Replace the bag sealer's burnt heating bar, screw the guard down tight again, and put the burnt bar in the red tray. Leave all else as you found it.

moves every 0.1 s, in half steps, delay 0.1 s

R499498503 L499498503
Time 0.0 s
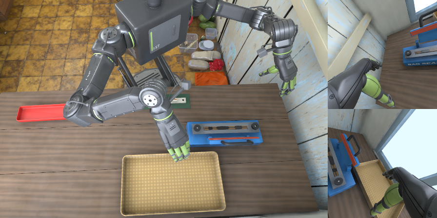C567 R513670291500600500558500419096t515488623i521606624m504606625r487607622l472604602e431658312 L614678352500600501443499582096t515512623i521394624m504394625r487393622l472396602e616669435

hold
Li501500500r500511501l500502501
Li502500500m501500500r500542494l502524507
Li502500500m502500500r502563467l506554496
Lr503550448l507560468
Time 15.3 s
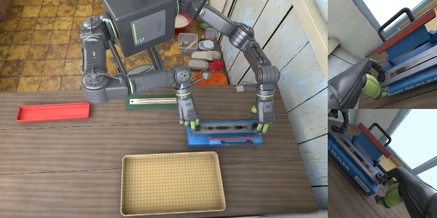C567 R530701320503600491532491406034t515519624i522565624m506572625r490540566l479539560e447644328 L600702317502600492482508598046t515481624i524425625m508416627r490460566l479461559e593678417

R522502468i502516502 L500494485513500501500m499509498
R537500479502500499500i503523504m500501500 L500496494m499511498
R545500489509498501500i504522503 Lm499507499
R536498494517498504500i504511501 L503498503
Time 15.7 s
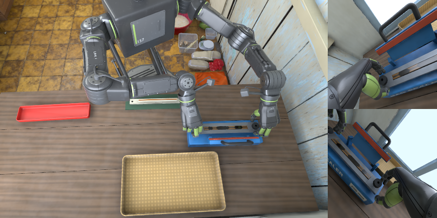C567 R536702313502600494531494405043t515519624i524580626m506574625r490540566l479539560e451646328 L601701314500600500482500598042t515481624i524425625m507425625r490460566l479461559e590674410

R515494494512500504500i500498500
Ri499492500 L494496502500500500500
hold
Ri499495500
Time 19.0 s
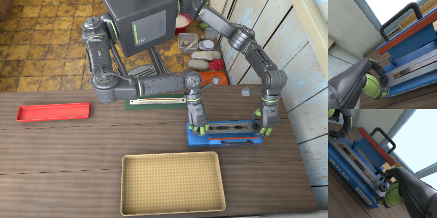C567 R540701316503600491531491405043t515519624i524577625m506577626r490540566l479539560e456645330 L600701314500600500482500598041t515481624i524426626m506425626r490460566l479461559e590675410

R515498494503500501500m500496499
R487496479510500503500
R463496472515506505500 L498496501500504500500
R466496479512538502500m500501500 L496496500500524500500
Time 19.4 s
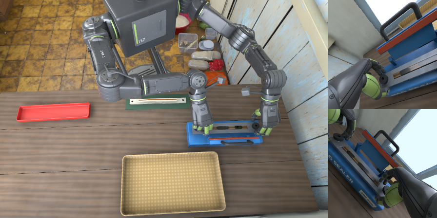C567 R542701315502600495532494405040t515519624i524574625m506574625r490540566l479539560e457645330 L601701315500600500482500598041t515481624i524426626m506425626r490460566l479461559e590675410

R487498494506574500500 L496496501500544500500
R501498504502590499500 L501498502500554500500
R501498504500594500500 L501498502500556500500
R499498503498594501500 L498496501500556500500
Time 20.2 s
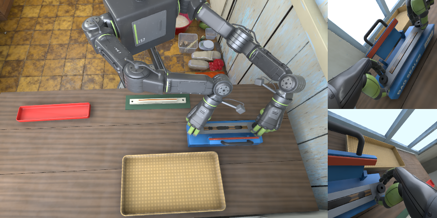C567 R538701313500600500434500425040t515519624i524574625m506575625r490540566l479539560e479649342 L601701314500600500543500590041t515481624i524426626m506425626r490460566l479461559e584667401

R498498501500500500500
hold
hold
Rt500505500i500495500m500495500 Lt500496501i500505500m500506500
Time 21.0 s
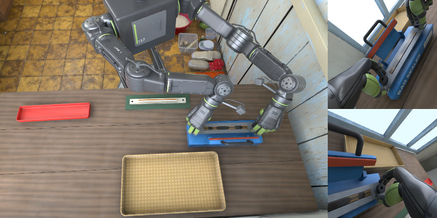C567 R539701312500600500434500424031t515524624i524569625m506570625r490540566l479539560e479649342 L601701314500600500543500590032t515478625i524431626m506431626r490460566l479461559e584667402

R496498501500480500500t500504500i500495500m500495500 L496498501500480500500t500494500i500506500m500506500
R498496501499450498500t500502500i499500500m500495500 L499496503502458499500t500494500i500500499m500500499e523518530
R498496501499418498500t499500500m500495500 L499496503500436500500t501493498i499504499m500505498
R496496500500404500500t500507498i499495499m500498499l500500499 L497496503500424500500t502487496i499507498m500508496r500500498l500499498
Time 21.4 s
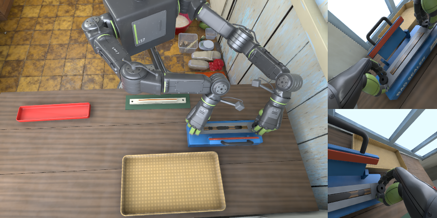C567 R538701312500600500451500413025t516526625i524566626m506566626r490540566l479539560e474647338 L601701314500600500526500596024t514474625i524435626m506434627r490460566l479461559e587670405

R497496499500400500500t500513497i499492498m500496498r500500497l500500497 L496494501500422500500t502485495i498510497m500511496r500500497l501500497
R498496501500400500500t500512497l501500497 L496494501498422501500t502484495i498511497r500500497l501500497
R497494499499400498500t500513497m500496498r500500497 L496492501498422501500r500500497l501500497
R497494499499400498500t501514496r500500497l501501498 L496492501500422500500r500500497
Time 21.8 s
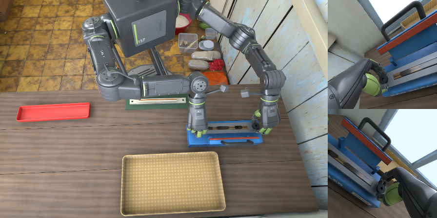C567 R538701312500600500522500402023t515527624i524565625m506564625r490540564l479539557e456645330 L600701314500600500471500596022t515472624i524435625m507435626r490460563l479461557e590674410

R497494499500402500500t501516496i499493498m500495498l501500498 L496492500500422500500r500500497l500500498
R498494501500406500500t501517495i499492498m500494497r500500497l500500498 L498490501500426500500r500499497l500500498
R498492501499414498500i499491497m500493497r500500497l500500498e465512494 L498490501500432500500e465480460
R497492499499448498500l500500498e484502498 L496490501500460500500r500499498l500499498
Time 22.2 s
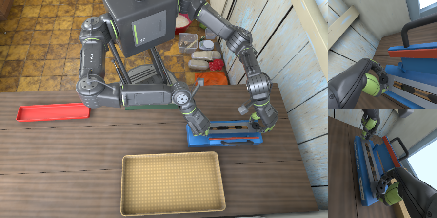C567 R538700312499600500586501449022t516528624i524566626m506565625r490540560l479540554e439649326 L601700314500600500420500560022t515472624i524435626m507435626r490460559l479461553e584671402

R498492501499494498500i499490497r500501498l500501498e498494501 L496496501500500500500
R500492500499514498500 L499500503500518500500
R500492500500510500500 Lr499499499l500499499
Rr500501499l500501499
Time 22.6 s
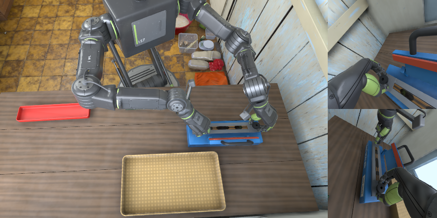C567 R538700312500600499590499456022t516528624i525565625m506565625r490541558l478541552e439648326 L601700314500600500418500557022t515472624i524436626m507436626r490459557l479460552e584671403

L496498501
Lt502483495r500499499l500499499
R498496501t500508498i499496499m500497499
R498500501500502500500t500499500i500501500m500501500r500500501l500499501 L498498501500502500500
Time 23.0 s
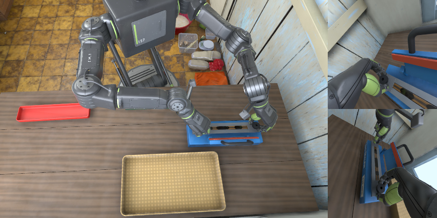C567 R538700312500600500590500456022t516528624i525565625m506565625r490541557l478541552e439648326 L600700314500600500418500557022t515472624i524436626m507436626r490458556l478459551e584671403

R498500501500506500500t500498500i500503500m500502500 L498498501500504500500
R498500501500508500500t500496500i500504500m500504500 L499498503500508500500
R498500501500532500500t500496500i500505500m500505500r500500502l500500502e515506500 L499494503500532500500
R499500503500568500500i499503500r500500503 L498490501500568500500
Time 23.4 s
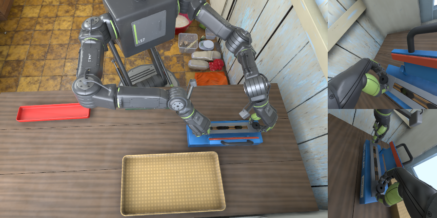C567 R538700312500600500588500453027t516525624i525568625m506567625r490541558l478541552e439648326 L600700314500600500420500559022t515472624i524436626m507436626r490458556l478458550e585671403

R500500506500590500500r500500504l501498503e551492510 L499484503500590500500
R500498504500598500500r500500504l501498503 L500482504500598500500
R500498504500600500500l501499503 L501484504500598500500e510482509
R501498502500596500500r500500502 L500484500498596501500
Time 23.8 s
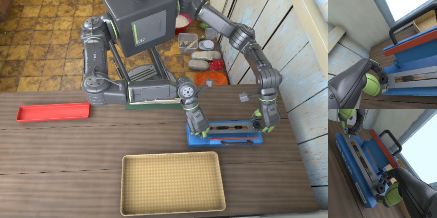C567 R538701312500600500546500411034t515522624i524571625m507571625r490541562l479539556e449647328 L600698315500600501467499594022t515472624i524436626m507436626r490458556l478458550e590672409

R499500503500588500500r500500502l500500502 L500484500498588501500
R497500503501556502500l500500502e557494525 L496490501500556500500
R497498503501522502500 L496494501499522498500
R496496501r500499501
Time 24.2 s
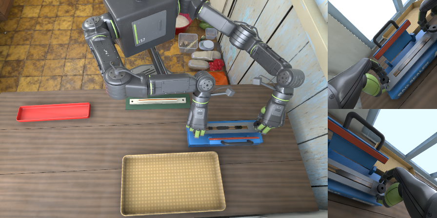C567 R538701312500600500487500401034t516522624i524571625m507571625r490541565l479539559e464644334 L601695314500600500527500596022t515472624i524436626m507436626r490458556l478458550e587666405

hold
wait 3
L499498503
hold
hold
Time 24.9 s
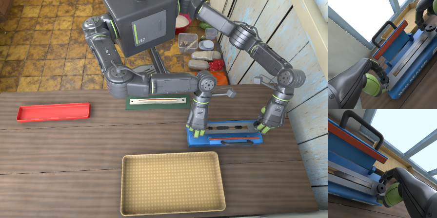C567 R538701313500600500487500401034t516522624i524571625m507571625r490540566l479539559e465644334 L601695314500600500527500596022t515472624i524436626m507436626r490458556l478458550e587667405

hold
Rt499505500i500495500m500495500
R497498499499498498500
R497498499499496498500t500505500i500495500m500495500
R496498501500494500500t500502500i500495500m500495500
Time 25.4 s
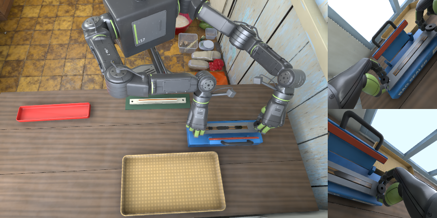C567 R538701312501600500488500401026t515526625i524567625m506567625r490540566l479539559e464644334 L601696315500600500527500596022t515472624i524436626m507436626r490458556l478458550e587667405

R496498501500490500500t500499500i500494500m500499500
R498498501500482500500t500505499i499498499m500498499
R498498501500456500500t501512497i499496498m500495498r500500498l500501498
R498496501500430500500t501517495i499494497m499494497r500500497l501500497
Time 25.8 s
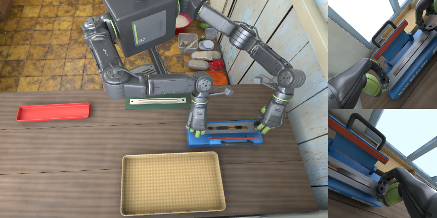C567 R538701312500600500500500400024t515526625i524565626m507565625r490540566l479539559e462644333 L601696314500600500527500596022t515472624i524436626m507436626r490458556l478458550e587667405

R496494500500418500500t501515496l501501497
R497494499497414499500t500515496i499492498m500493497r500500497l501501498
R497496499499414498500t500517495m500492497r500500497l500500498
R496496500500414500500l500500498
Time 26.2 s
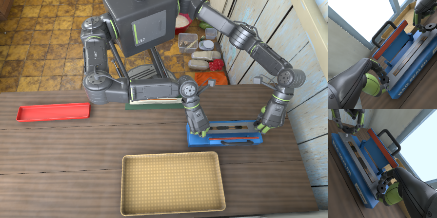C567 R538700312500600499557500418022t516528624i524565625m506565625r491540562l479540556e448645328 L601695315500600500527500596022t515472624i524436626m507436626r490458556l478458550e587667405

R496496500500414500500r500500497l500500498
R497496499500424500500l500501498
R497496499500466500500i498491498r499501497l500501498
R497498499502506499500
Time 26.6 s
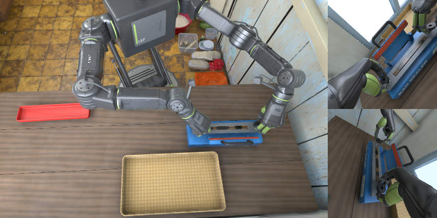C567 R538700312500600499592500461022t515528624i524565625m506565625r490540558l479541553e439650325 L601696314500600500527500596022t515472624i524436626m507436626r490458556l478458550e587667405

R497498499502514499500
R497498499500508500500r500501499l500501499
hold
hold
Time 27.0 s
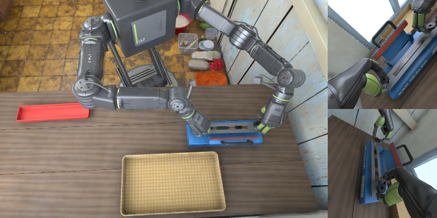C567 R538700312500600500589500455022t515528624i524565626m506565625r490541557l478542551e439649326 L601695315500600500527500596022t515472624i524436626m507436626r490458556l478458550e587667405

R497482499500512500500r500501499 L496494501500496500500
R497468503500528500500 L498490505500492500500
R500470522500542500500 L502494521500488500500
R504484543500550500500 L503498540500486500500
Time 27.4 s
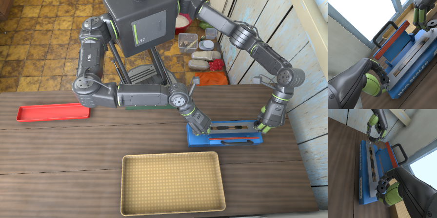C567 R538696313500600500582500443022t515528624i524565626m506565625r490542556l478542551e440647326 L601695315500600500523500597022t515472624i524436626m507436626r490458556l478458550e588667406

R507494555499556498500 L504504554500484500500
R508502564499562498500 L505504562500482500500
R509506565500562500500 L504506565500482500500
R507508566500562500500t500516495r500501500 L504508565500482500500
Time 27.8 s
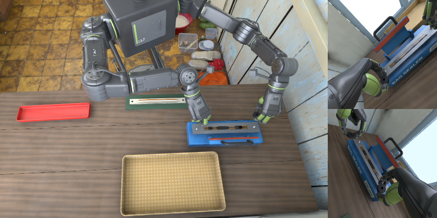C567 R539696325501600500551499414022t515528624i524565626m506565625r490542556l478542551e448641329 L602696327500600500511500599022t515472624i524436626m507436626r490458556l478458550e595672418

R507516566500562500500 L504516565501482502500e526516571
R505530562502558499500 L505530561501484502500e520518567
R504560542502542499500 L502560542500488500500e511528554
R502584521500522500500 L499582520500494500500e501534536
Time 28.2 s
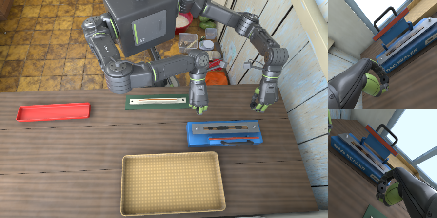C567 R541701338501600500511499401022t514528624i524565625m506565625r490543556l478542551e465640335 L604701340500600500498500600022t515472624i524436626m507436625r490458556l478458550e601677434

R498584507501508502500 L498582505
R498566501 L498566501
R498546501 L498544501
R496528501 L496526501
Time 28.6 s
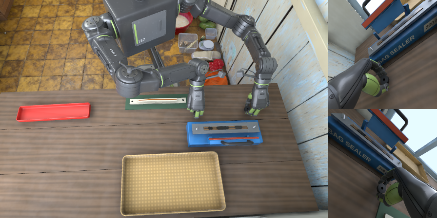C567 R541718339500600500504500400022t514528624i524565625m506565625r490543556l478542551e471649336 L603718342500600500496500600022t515472624i524436626m507436625r490458556l478458550e601683439

R498512501 L496512501m499507497r500499500
L499512503
hold
hold
R500500500 L499500498500500500500
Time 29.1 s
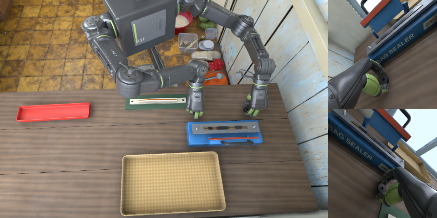C567 R541720340500600500504500400022t514528624i524565625m506565625r490543556l478542551e471651336 L603719342500600499496501600021t515473624i524436625m506436625r490457556l478458550e600685440

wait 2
L498500501
hold
R498498501 L498498501
hold
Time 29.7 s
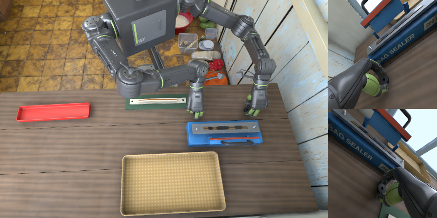C567 R541720339500600500504500400022t514528624i524564625m506565625r490543556l478542551e472651336 L604719341500600499496501600022t515473624i524436625m506436625r490457556l478458550e600685440

hold
hold
L498498501
Lm500506499
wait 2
R496502501t502515496m500493498 L496506501502500499500t501485496i499509497
R496504501t501507499i500496499m500497499 L497512503t501493499i499504499m500503499
